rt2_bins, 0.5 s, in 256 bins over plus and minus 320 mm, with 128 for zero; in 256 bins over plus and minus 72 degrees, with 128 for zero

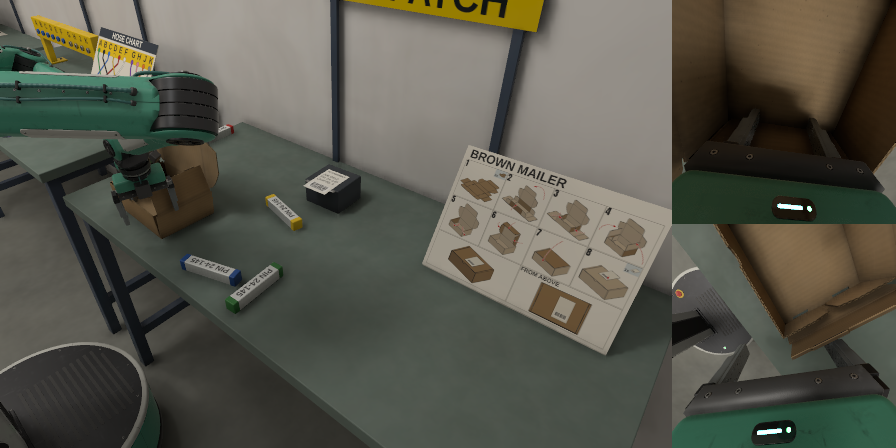R 413 -160 93, 7 8 -99, 94 -33 4, 108. L 502 65 15, 0 -1 -100, -100 0 0, 70. Base. Camera 34 -1159 758, 58 56 -59, 68 -73 -1

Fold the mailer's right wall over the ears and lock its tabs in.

0 131 128 123 119 100 130 73 128 128 128 128 128 128 93 128 128 128
